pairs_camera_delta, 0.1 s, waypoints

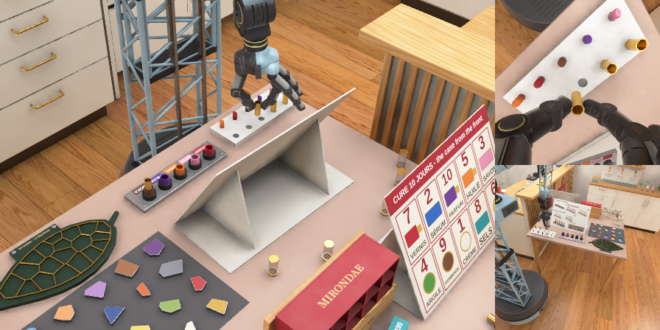R 28 -164 1736, 4 74 68, 100 -8 2, 11, tips 0 -19 175, 30 112 167, 0 16 177, -30 110 169. Base. Camera 1982, 2 -74 -68

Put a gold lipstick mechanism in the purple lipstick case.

position x=-57 y=+25 z=-64 rotation rx=+0.1 ry=+0.1 rz=+0.0 grip=-11 thumb thumb_x=+0 thumb_y=+7 thumb_z=-3 index index_x=+0 index_y=-11 index_z=+7 middle middle_x=+0 middle_y=-11 middle_z=-4 ring ring_x=+0 ring_y=-10 ring_z=+6 | base forward=+0 left=+0 turn_left=+0.0
